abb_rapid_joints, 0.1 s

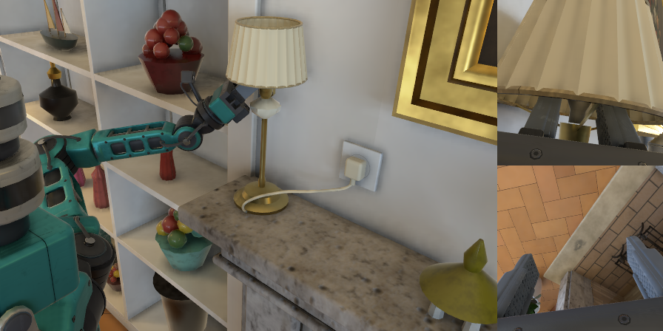R joints 119 42 -104 88 -69 97 -136, 483 -226 1116, 0 0 -100, 0 100 0, 94. L joints 69 121 -52 119 -74 -32 4, 360 487 1438, 73 -6 68, -8 -100 0, 37. Torso joints 203. Camera 297 -349 1659, 4 89 -46, 100 -3 2
T_ROB_R: MoveAbsJ [118.9,42.1,-103.9,87.5,-69.0,96.8,-135.9], vmax, fine, tool0;
T_ROB_R: g_MoveTo 94.0;
T_ROB_L: MoveAbsJ [68.5,121.5,-52.5,118.5,-73.5,-31.8,3.5], vmax, fine, tool0;
T_ROB_L: g_MoveTo 37.2;
Set_torso [203.0];

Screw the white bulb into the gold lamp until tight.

T_ROB_L: MoveAbsJ [60.5,124.3,-46.5,124.6,-47.6,-40.0,-25.6], vmax, fine, tool0;
T_ROB_L: g_MoveTo 31.2;
